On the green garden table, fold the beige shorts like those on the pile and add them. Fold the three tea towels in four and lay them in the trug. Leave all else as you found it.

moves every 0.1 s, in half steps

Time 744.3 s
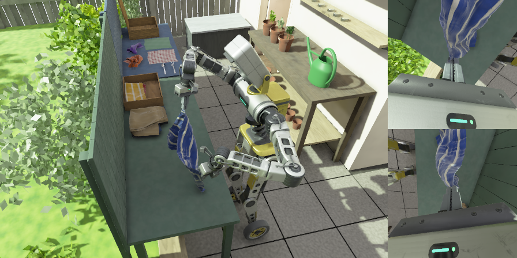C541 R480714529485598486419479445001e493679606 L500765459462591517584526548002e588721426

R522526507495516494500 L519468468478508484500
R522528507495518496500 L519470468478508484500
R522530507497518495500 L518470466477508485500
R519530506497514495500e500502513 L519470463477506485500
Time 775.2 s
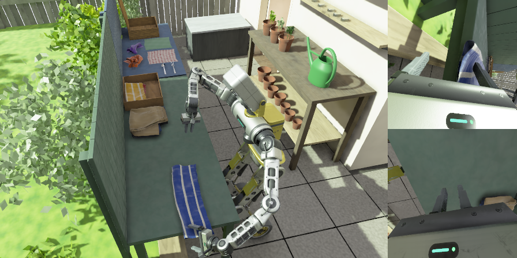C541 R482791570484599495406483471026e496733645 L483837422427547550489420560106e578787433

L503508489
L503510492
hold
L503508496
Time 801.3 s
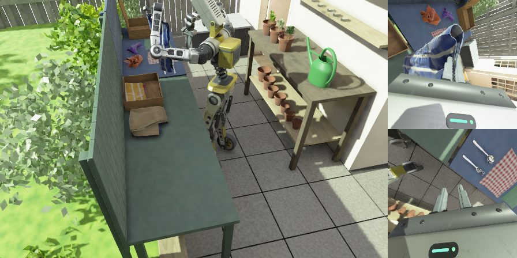C541 R483753808485599509414483549026e547696849 L427684767481559579544433560003e433706676

hold
hold
hold
hold
L499500498
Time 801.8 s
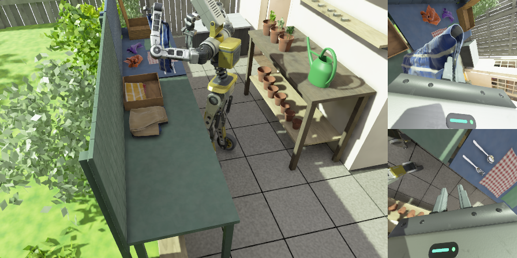C541 R483753808485599509414483549026e547696849 L427684767481559579544433560003e433706676

R496500500496500502500 L492500488500496500500
R491500500494498505500 L484502477498492501500
R486502498490496507500 L474502462498486501500
R481502498488496508500 L469502453497484499500
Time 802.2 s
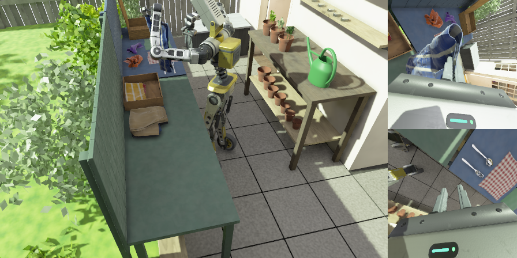C541 R481754808482598504414482548026e548698850 L423684762476559577540434563003e433706673

R479500498487498509500 L464504447496482500500
R478500500487498509500 L464504447496482502500
R479502499485496510500 L464502447498482501500
R479500499485496510500 L464504447497482499500
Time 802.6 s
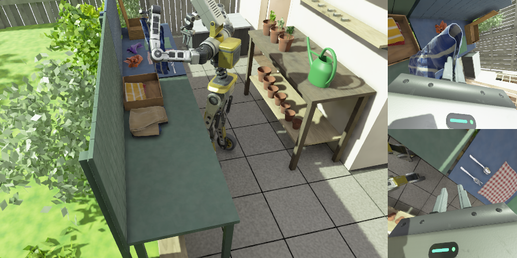C541 R476754808476597494414482548026e550701851 L416685750466561572532435569003e434707665

R479500499487496509500 L464504447496482500500
R479500499487496509500 L464504447496482502500
R479502498487496509500 L464502447496480502500
R479500498486496512500 L465504446496480500500
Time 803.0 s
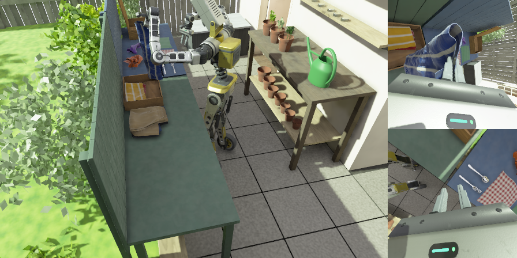C541 R472754808469594483414481548026e552704852 L408686739456562565522437575003e436708658

R479500499486496512500 L465502446496482500500
R480500501487498509500 L465504446496482502500
R479500499487498509500 L464504447498482501500e513500469
R479500498487496509500 L464504447497482499500
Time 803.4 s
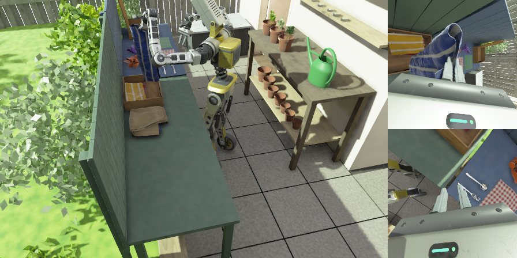C541 R467754808463589473415479548026e553707852 L400687727448564557512439579003e438708652

R479500499487496509500 L465502446498482501500
R479500499485496510500 L465504446496482502500
R479500499485496510500 L465504446496480500500
R479498499488496511500 L465502446496480500500
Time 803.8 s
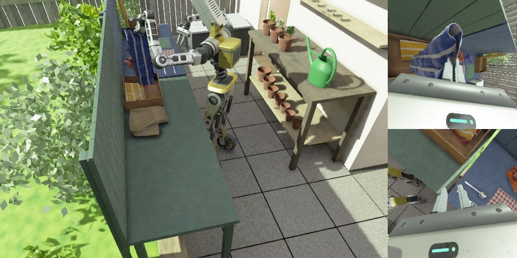C541 R463754807458582462415478547026e554711853 L393687715440565548501441581003e441709648

R479498499488498511500 L464502447496482502500
R479500499487498509500 L464504444496482502500
R480498501485496510500 L465504446497482499500
R482498500487496509500 L466504448497482499500
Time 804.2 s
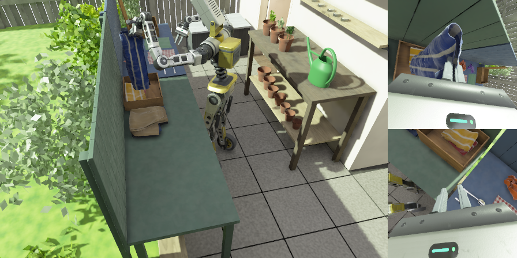C541 R458753807453575453415477548026e553714853 L385688703434565538490443582003e442709644

R485500501488498508500 L474502457498486501500
R488500499492498506500 L482502469498490501500
R493500499 L489500483498494501500
hold
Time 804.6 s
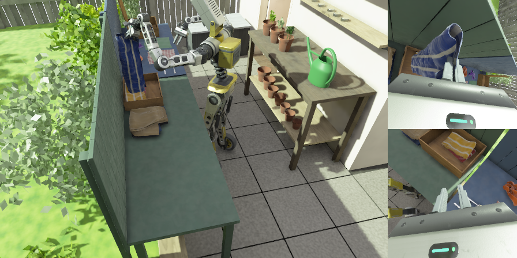C541 R456753807451570448416476548026e553716853 L380688696431566531484444582003e443710643

hold
hold
hold
hold
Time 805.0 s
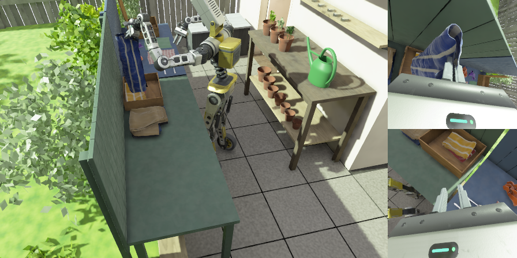C541 R456753807451570448416476548026e553716853 L380688696431565531484444582003e443710643

hold
hold
hold
hold
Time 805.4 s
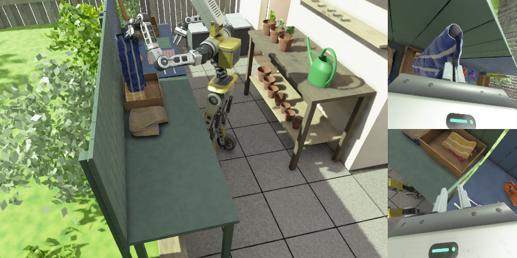C541 R456753807451570448416476548026e553716853 L380688696431565531484444582003e443710643

hold
hold
hold
hold
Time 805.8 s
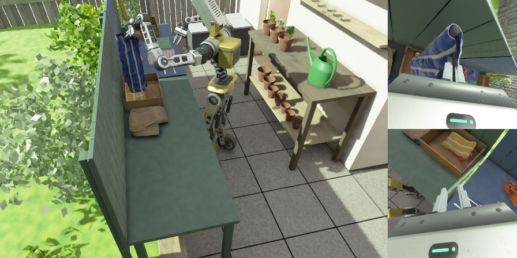C541 R456753807451570448416476548026e553716853 L380688696431565531484444582003e443710643

hold
hold
hold
hold
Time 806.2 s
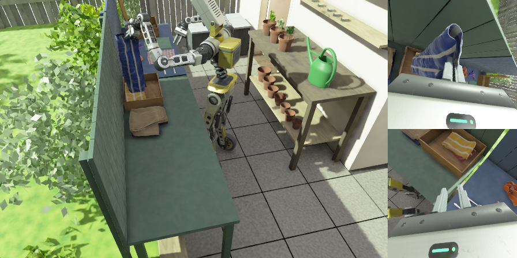C541 R456753807451570448416476548026e553716853 L380688696431565531484444582003e443710643

hold
hold
hold
hold
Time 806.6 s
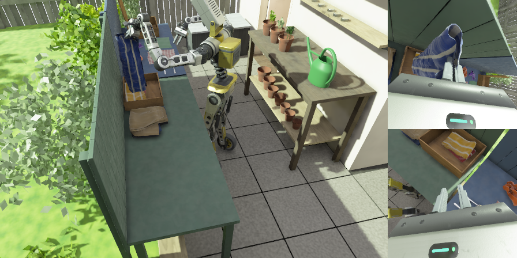C541 R456753807451570448416476548026e553716853 L380688696431565531484444582003e443710643

hold
hold
hold
hold
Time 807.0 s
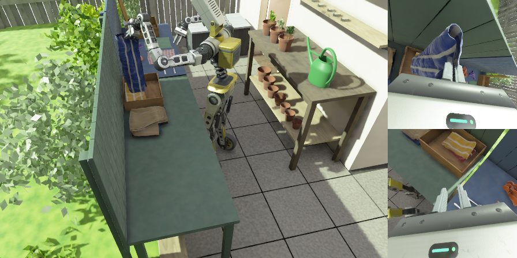C541 R456753807451570448416476548026e553716853 L380688696431565531484444582003e443710643

hold
hold
hold
hold
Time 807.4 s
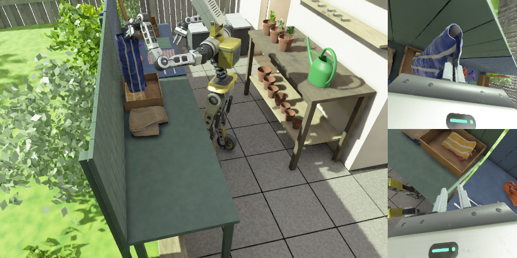C541 R456753807451570448416476548026e553716853 L380688696431565531484444582003e443710643

hold
hold
hold
hold
L503508501
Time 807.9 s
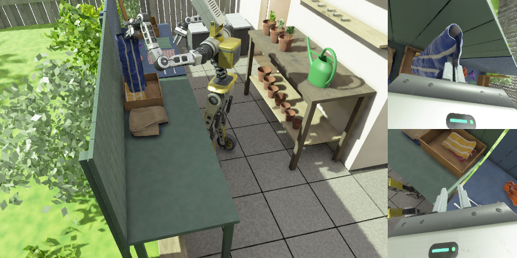C541 R456753807451570448416476548026e553716853 L380688696431565531484444582003e443710643

L503516501
L504526503
L505532504
L505536506
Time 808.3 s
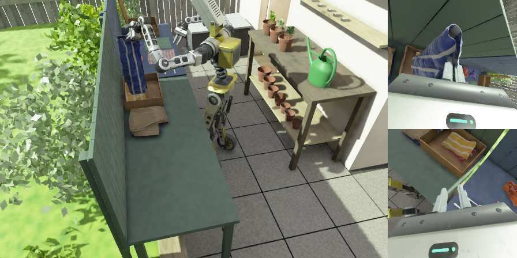C541 R456753807451570448416476548026e553716853 L381694697431565531484444582003e445712640

L504534507497500499500
L501534511e508504489
Re500494500 L499532516495500498500
L497528520495500498500
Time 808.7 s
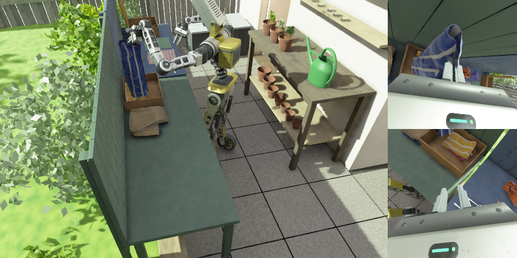C541 R456753807451570448416476548026e553716853 L382701699431567530484446583003e446714638

L495526525495500498500
L494524528495500498500
L495522530496500500500
L495518530497500499500
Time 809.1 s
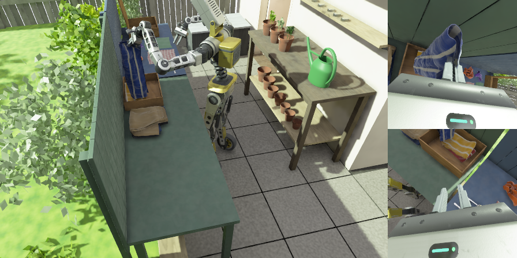C541 R456754807451570448416476548026e553715853 L380706705432568527483450585003e444714641

L493516530497500499500
L493516530
L494516532497500499500
L494514532
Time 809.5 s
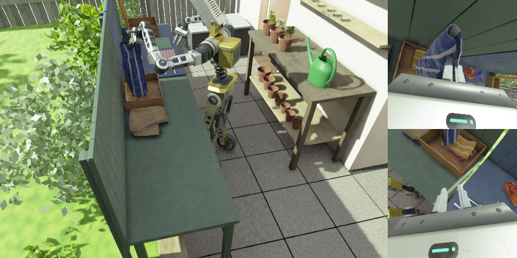C541 R456753807451570448416476548026e553715853 L379710712432569526483451586003e441715646

L494514532497500499500
L494516532
L493518530498500501500
L495518530498500501500
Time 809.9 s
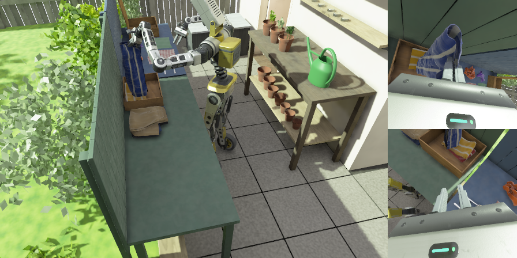C541 R456753807451570448416476548026e553715853 L378713719433570525483453587003e438716651

L495518530
L495518530497500499500
L495520530
L495520530
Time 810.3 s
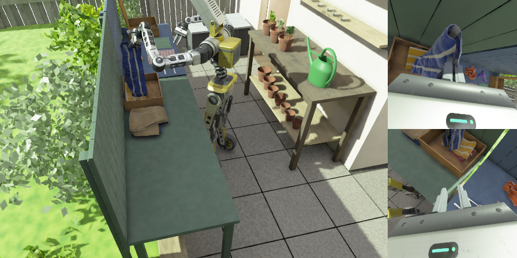C541 R456753807451570448416476548026e553715853 L377717725433570524483454587003e436717655

L495520530498500501500
L495522530
L494522528
L496516522497500499500
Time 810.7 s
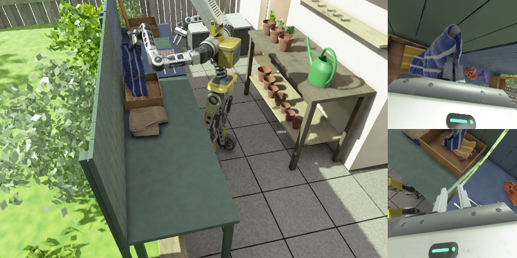C541 R456753807451570448416476548026e553715853 L375722732433570523483455588003e435718660

L497512515
hold
hold
L500500500
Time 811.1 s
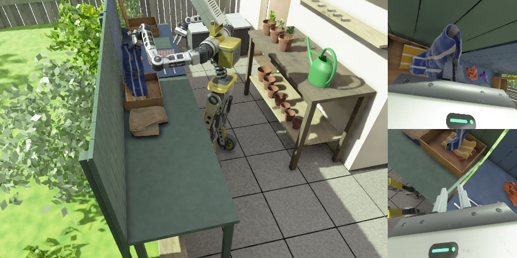C541 R456753807451570448416476548026e553715853 L375724734433571522483456588003e434719662

hold
hold
hold
hold
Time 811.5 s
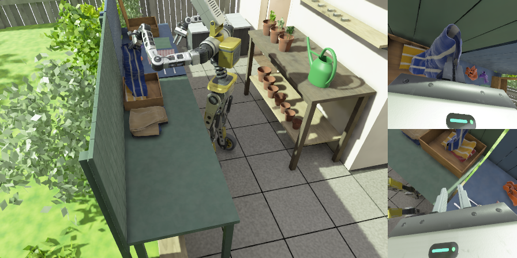C541 R456753807451570448416476548026e553715853 L375724734433571522483456588003e434719662

hold
hold
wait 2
L504494494
L505486484502500499500
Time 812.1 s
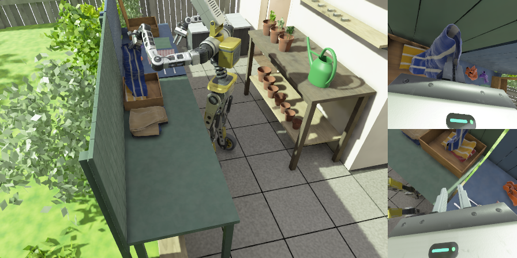C541 R456753807451570448416476548026e553715853 L375723733433571522483456588003e434718661

L507476474
L509472469503500501500
L510470468
L509470466
